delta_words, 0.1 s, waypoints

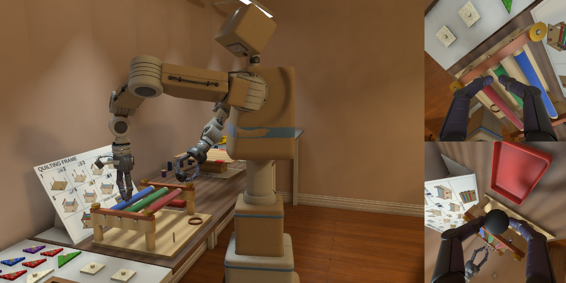R -145 414 1459, -59 69 -42, 80 55 -24, 36, tips 0 -24 144, 0 28 146. L -295 376 1085, 0 100 0, -58 0 82, 8, tips 0 14 145, 0 -11 145. Base. Camera 548, -1 18 98, 100 3 0

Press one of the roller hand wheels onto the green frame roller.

R left 7 up 4 near 10 tipnear 4 ccw 4 tipleft 10 close 15t500540477i500440454 L left 7 up 1 near 13 ccw 10 open 7t500502501i500495502 B500500500
